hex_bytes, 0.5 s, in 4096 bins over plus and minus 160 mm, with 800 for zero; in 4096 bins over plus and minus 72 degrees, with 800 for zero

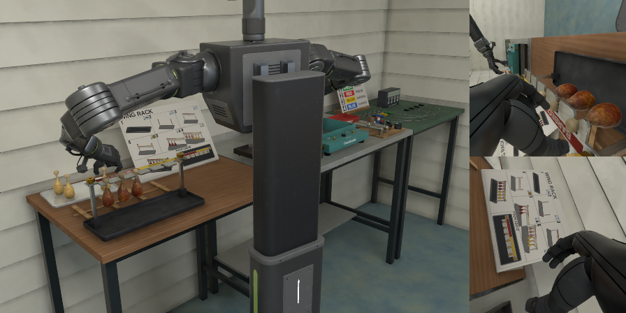R 72 473 1855, -29 82 49, -93 -37 7, 50, tips 12 8 105, 20 71 105, 5 70 105, -8 34 55, -18 33 50. L -402 474 1287, -33 77 55, -90 -7 -43, 30, tips 12 -10 105, 12 -68 105, 6 -36 62, -9 -33 56, -18 -33 50. Base. Camera 1534, -1 32 95, 100 2 0

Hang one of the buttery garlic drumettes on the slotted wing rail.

7FD80980C80080080061580080080080080080080080080080080080080080080039E746BA68158067DAA198008008008008008008008008008008008008008008007FC800800
